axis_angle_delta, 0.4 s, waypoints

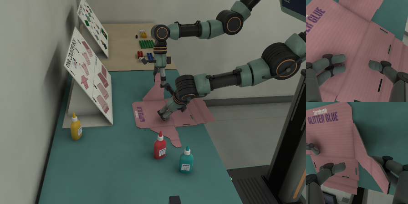R 601 -118 910, 0 29 -96, 0 -96 -29, 45, tips 0 -31 129, 12 32 131, -12 32 131. L 578 26 867, 2 -58 -82, -91 -35 23, 43, tips 0 31 130, 12 -29 130, -12 -29 130. Base. Camera 841 962 1525, -16 -83 -53, -99 17 3

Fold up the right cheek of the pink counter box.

right position: 0.1 5.9 3.0; rotation: 1.00 0.02 0.06 8.0; gripper: 4.2; thumb: 0.0 0.0 0.0; index: 0.0 -0.3 -0.1; middle: 0.0 -0.3 -0.1
left position: -0.2 0.0 -0.9; rotation: -0.53 0.78 -0.33 1.4; gripper: 5.5; thumb: 0.0 0.0 0.0; index: 0.0 0.0 0.0; middle: 0.0 -2.3 0.6
base: 0.0 0.0 0.0
